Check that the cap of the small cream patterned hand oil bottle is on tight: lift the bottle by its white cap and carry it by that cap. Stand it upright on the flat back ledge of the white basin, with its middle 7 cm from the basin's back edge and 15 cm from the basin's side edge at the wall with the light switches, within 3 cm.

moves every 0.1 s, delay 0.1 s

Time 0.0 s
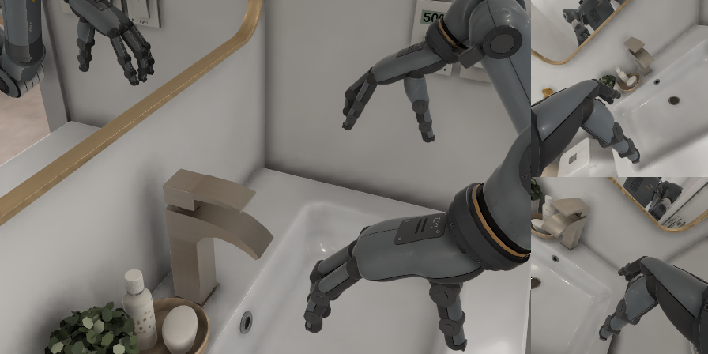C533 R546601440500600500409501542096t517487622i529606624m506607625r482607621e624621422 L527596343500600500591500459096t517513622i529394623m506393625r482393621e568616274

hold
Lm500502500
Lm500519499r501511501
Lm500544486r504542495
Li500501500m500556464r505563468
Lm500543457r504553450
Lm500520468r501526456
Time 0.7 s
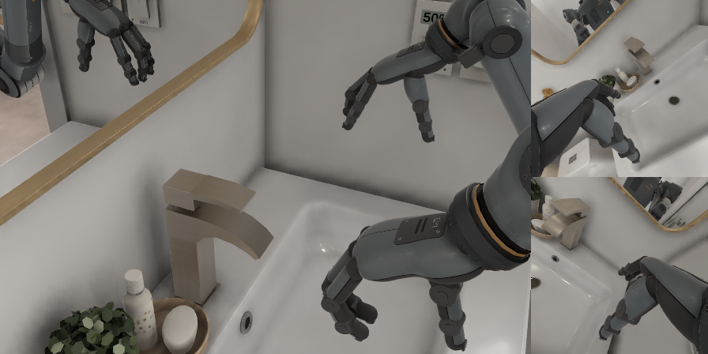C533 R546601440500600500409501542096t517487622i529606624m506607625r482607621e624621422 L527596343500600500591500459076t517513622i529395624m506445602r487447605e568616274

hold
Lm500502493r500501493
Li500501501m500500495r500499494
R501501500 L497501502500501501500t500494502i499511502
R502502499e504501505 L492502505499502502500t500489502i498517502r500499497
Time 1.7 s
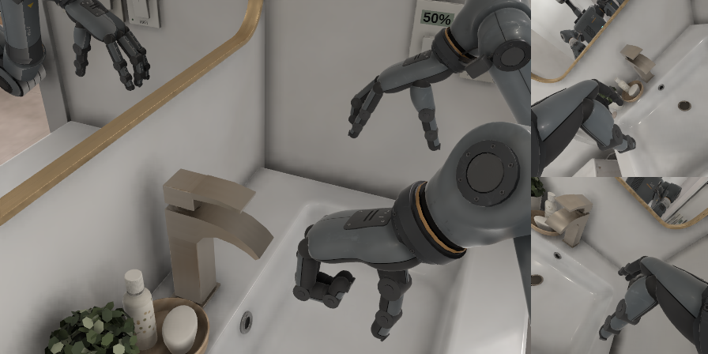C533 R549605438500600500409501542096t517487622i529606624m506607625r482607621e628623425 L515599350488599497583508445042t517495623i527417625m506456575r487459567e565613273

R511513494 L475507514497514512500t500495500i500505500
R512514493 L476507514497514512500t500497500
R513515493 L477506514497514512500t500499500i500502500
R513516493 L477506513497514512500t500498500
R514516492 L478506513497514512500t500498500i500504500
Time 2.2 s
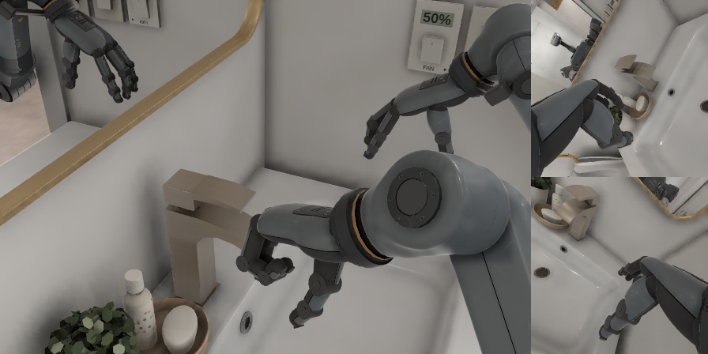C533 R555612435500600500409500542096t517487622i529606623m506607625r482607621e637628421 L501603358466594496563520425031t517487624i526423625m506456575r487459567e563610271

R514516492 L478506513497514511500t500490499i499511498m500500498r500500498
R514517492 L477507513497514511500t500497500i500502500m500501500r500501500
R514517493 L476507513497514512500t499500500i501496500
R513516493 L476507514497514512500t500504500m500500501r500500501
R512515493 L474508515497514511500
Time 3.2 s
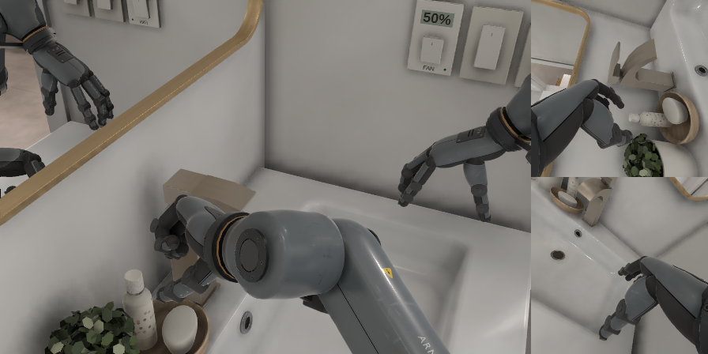C533 R569629427500600500409500542096t517487622i529606623m506607625r482607621e659636412 L469610375433573511509522403028t517485623i526423625m506456575r487460567e556602276

R505507497 L479505513
R504504498 L487503509
L493502504
L497501501
R500500500
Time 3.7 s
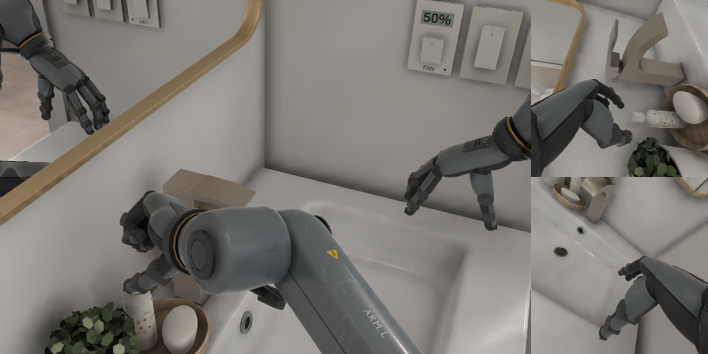C533 R571631426500600500409500542096t517487622i529606623m506607625r482607621e663637410 L461612380432572512507522403028t517484623i526423625m506456575r487460567e551599285

hold
Lt500499500
L499503502t500495500i500504500
L497507504
L496512505t500495500i500504500
L495517504501500500500t500496500i500504500
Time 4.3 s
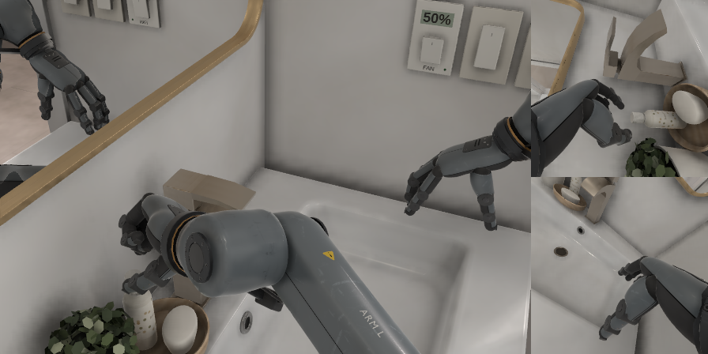C533 R571631426500600500409501542096t517487622i529606623m506607625r482607621e663637410 L460614381432572512507523403024t517481623i526426625m506456575r487460567e551599286

L497517503t500497500i500504500
L499513502t500497500i500504500
L500507500t500497500i500504500
Lt500496500i500504500
Lt500496500i500504500
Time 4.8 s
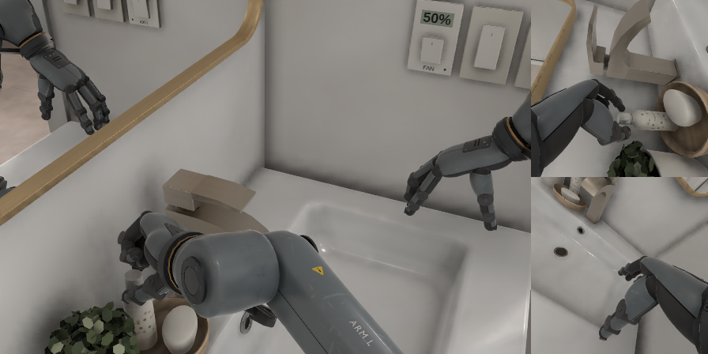C533 R571631426500600500409501542096t517487622i529606623m506607625r482607621e663637410 L458621383432572513507523403016t517477623i525431625m506456575r487460567e552601288

Lt500496500i500504500
Lt500496500i500504500
Lt500496500i500504500
Lt500496500i500504500
Lt500499499i500502499
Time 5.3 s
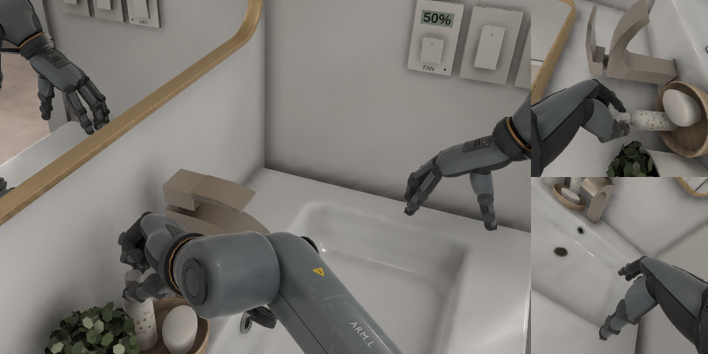C533 R571631426500600500409501542096t517487622i529606623m506607625r482607621e663637410 L459621383432572513507523403008t517471624i525437625m506456575r487460567e552601288

Lt501494498i500506498m500500498r500500498
Lt501490497i499510496m500500497r500500497
L500497500t501489497
L500492500i499510497m500500497r500500497
L501485500m500500497r500500497
L503480499m500500497
L504478497m500500497r500500497
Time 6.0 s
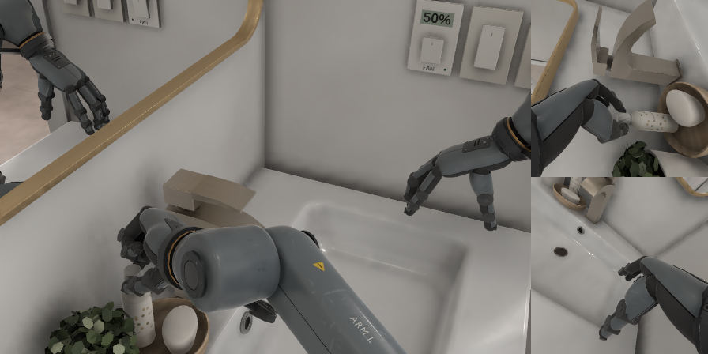C533 R571631426500600500409501542096t517487622i529606623m506607625r482607621e663637410 L459618383432572513507523403006t516470623i525438624m506456571r487460562e552600288

L506479497
L506484498t503490498m500500497r500500497
L505489498
L503494499m500500497r500499498
hold
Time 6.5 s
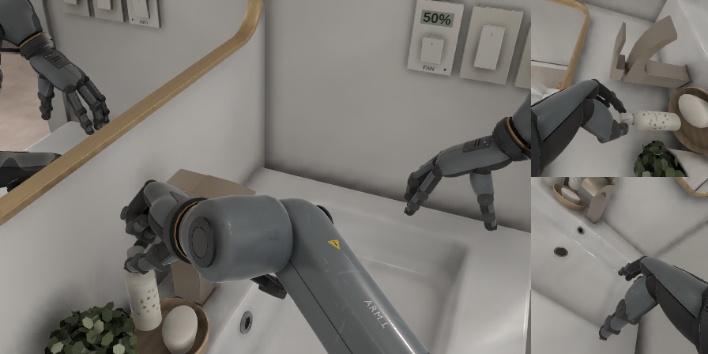C533 R571631426500600500409501542096t517487622i529606623m506607625r482607621e663637410 L461609381432572513507523403006t516470623i525439624m506456566r487460558e551598285

L500499500
Lm500499498r500499499
hold
hold
L504500499
L510499497
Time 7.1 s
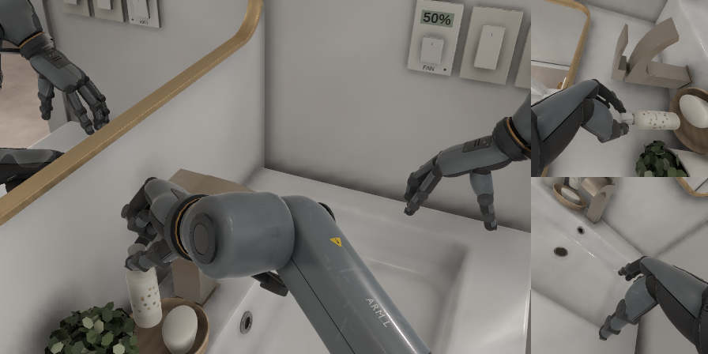C533 R571631426500600500409501542096t517487622i529606623m506607625r482607621e663637410 L462608381432572513507523403007t516470623i525438624m506455563r487458557e551597285

L519498494
L529498491500501500500
L538499489
L546498488500501500500
L550498491500501500500
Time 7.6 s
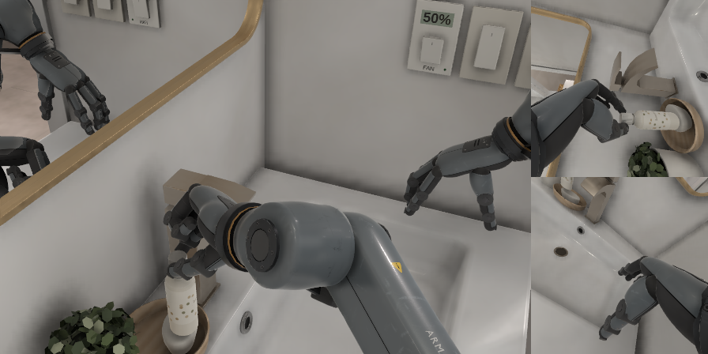C533 R571631426500600500409501542096t517487622i529606623m506607625r482607621e663637410 L477608377432572513506524403007t516470623i525438624m506455563r487458557e555602276

L551499496500502500500
L550499506499502500500
L548499515499502501500
L543500526500502501500
L536500535500502500500
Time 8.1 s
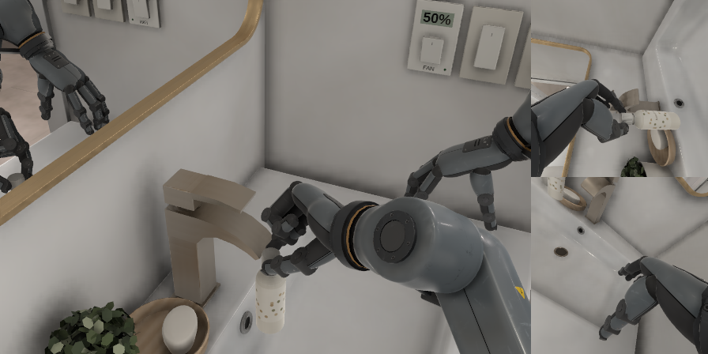C533 R571631426500600500409501542096t517487622i529606623m506607625r482607621e663637410 L504607379431571515502523403007t516470623i525438624m506455563r487458557e564609269

L528500542500503500500
R500500500 L521502546
L515503549500502500500
L509503550500503501500
L503504550500503501500
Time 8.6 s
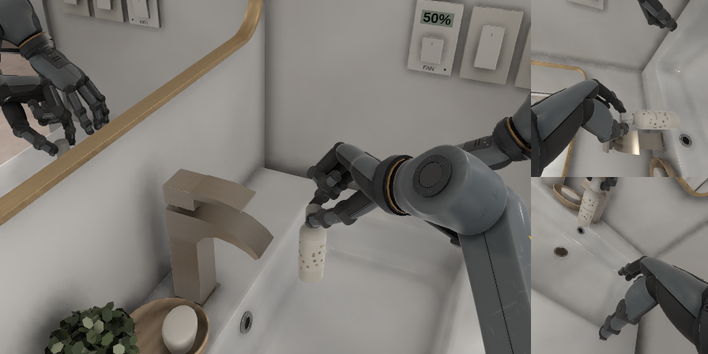C533 R571631426500600500409501542096t517487622i529606623m506607625r482607621e663637410 L516608404432571518498523403007t516470623i525438624m506455563r487458557e562614288

L497505550
L490505549501502500500
L485506548501503500500
L481507546501503501500
L479507546e496475539
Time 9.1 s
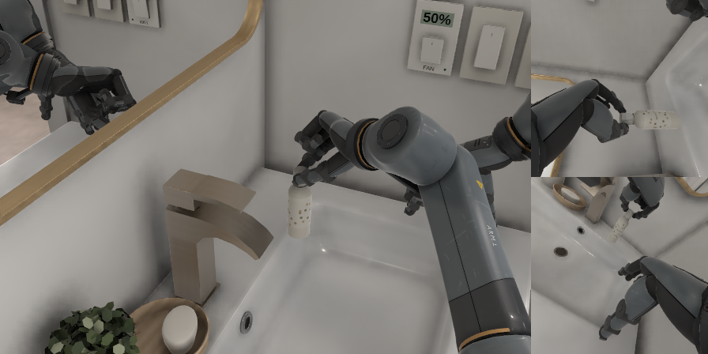C533 R571631426500600500409500542096t517487622i529606623m506607625r482607621e663637410 L512611431432570520494523403007t516470623i525438624m506455563r487458557e559609311

L478508544e496470538
L477509541501502500500e503472541
L481514534t504490497r500499500
L486519526
L491520516
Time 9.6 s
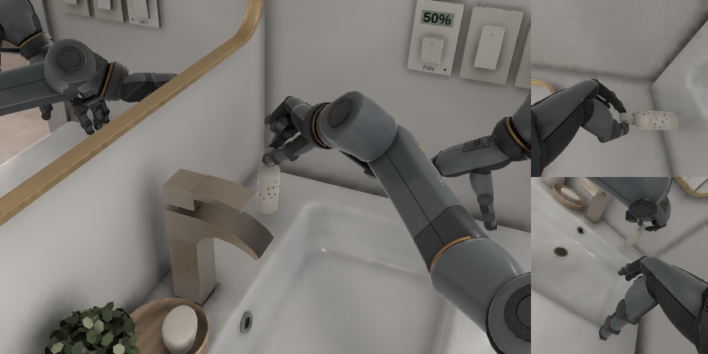C533 R571631426500600500409501542096t517487622i529606623m506607625r482607621e664637410 L502617454432570522492523403007t517470623i525438624m506455563r486457557e561595334

L494517509
L496513504500500500500e505495510
L498510502e502496505
L497508499e501498502
Le501500500
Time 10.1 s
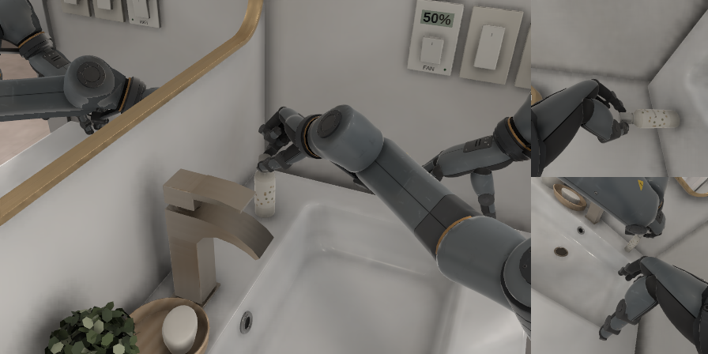C533 R571631425500600500409500542096t517487622i529606623m506607625r482607621e663637410 L500623458432569523491523403006t517469623i525438625m506455563r486457557e566591343

L497507498t502492498
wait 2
L497505498t502496499i500505498
L497503498t501500500i500499500
L497499498t500501500e494497496
L497494498t500502500i500499500e491494494
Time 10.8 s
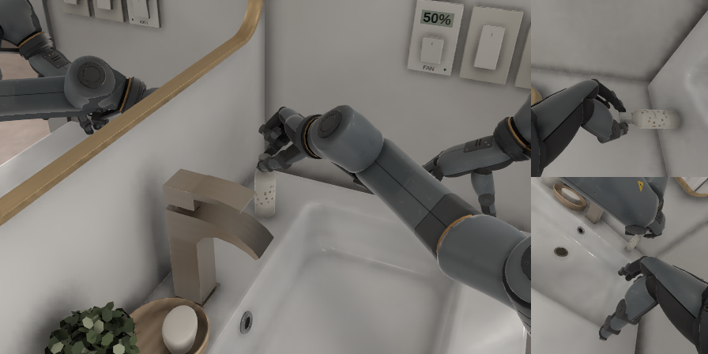C533 R571631426500600500409500542096t517487622i529606623m506607625r482607621e664637410 L500623458432569523491523403007t516469622i525436625m506455563r486457557e566590343

L500485497t500503500i500499500e490494492
L506475497t500504500i500497500e488495488
L515473493t501507500i501493500m500501505r500502504e486500483
L524475489t501507501m500500506r500503506e485504477
L528477486m500499507r500502507
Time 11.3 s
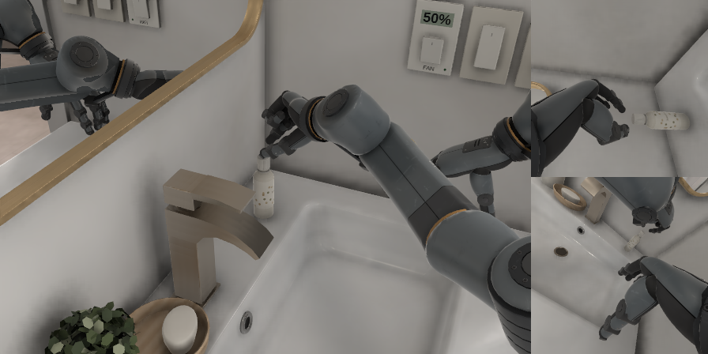C533 R571631426500600500409501542096t517487622i529606623m506607625r482607621e663637410 L502614456432570522492523403014t516474623i525432625m506455564r486457557e560588337

L530481485m500500506r500501506
L528484487m500501505r500500504
L523487489m500501504
L516490493r500500501
L511494495r500500501
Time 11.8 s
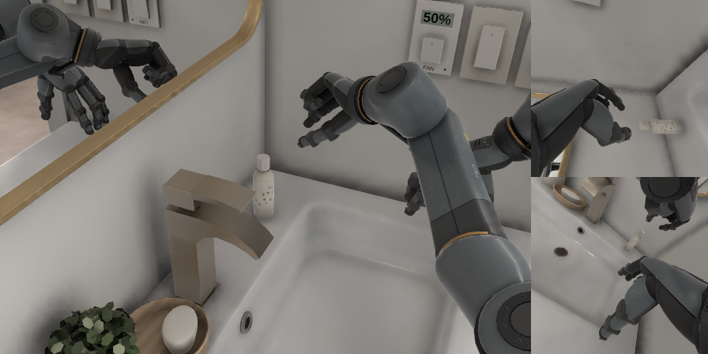C533 R571631426500600500409501542096t517487622i529606623m506607625r482607621e664637410 L517604449432570522492523403020t517479624i526428625m506456573r487460566e555592327

L506497497
hold
L501500500
hold
L500500500
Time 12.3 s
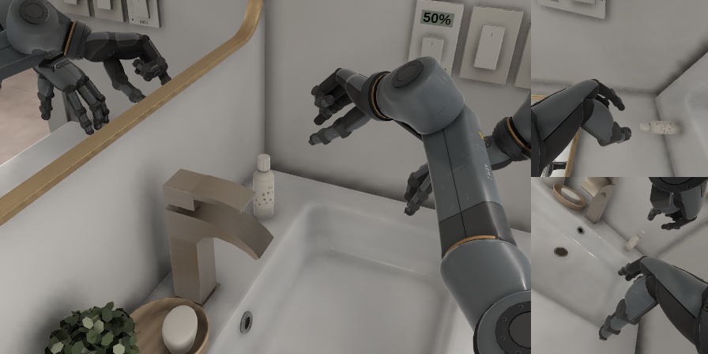C533 R571631426500600500409501542096t517487622i529606623m506607625r482607621e664637410 L520603448432570522492523403021t517479624i526428625m506456574r487460567e555592326

hold
hold
hold
hold
hold
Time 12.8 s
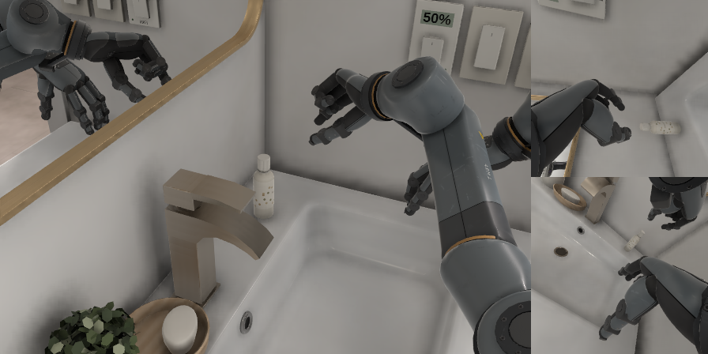C533 R571631426500600500409501542096t517487622i529606623m506607625r482607621e664637410 L520603448432570522492523403021t517479624i526428625m506456574r487460567e555592326

hold
hold
hold
hold
hold
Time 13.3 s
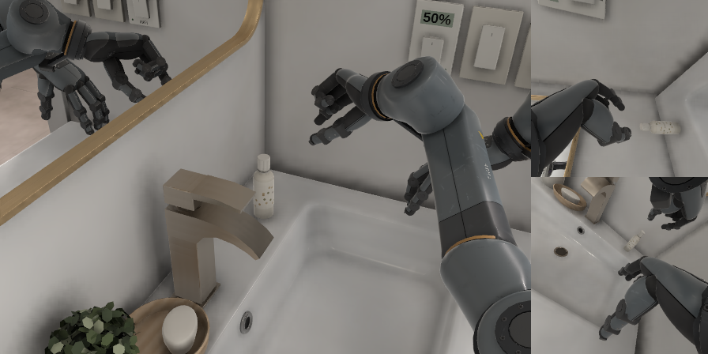C533 R571631426500600500409501542096t517487622i529606623m506607625r482607621e664637410 L520603448432570522492523403021t517479624i526428625m506456574r487460567e555592326

done
